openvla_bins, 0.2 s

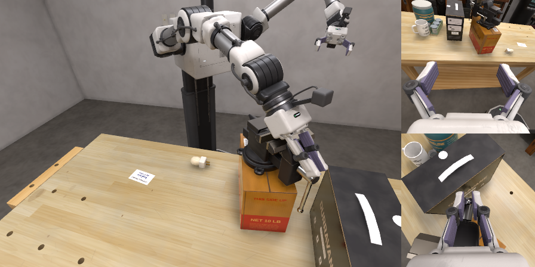R 230 67 429, 47 88 -9, -81 38 -45, 13. L 509 -318 819, -40 77 -49, -91 -28 30, 96. Camera 588, -6 -81 -58

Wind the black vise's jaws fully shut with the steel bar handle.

128 127 128 128 128 128 27 128 128 128 128 128 128 255
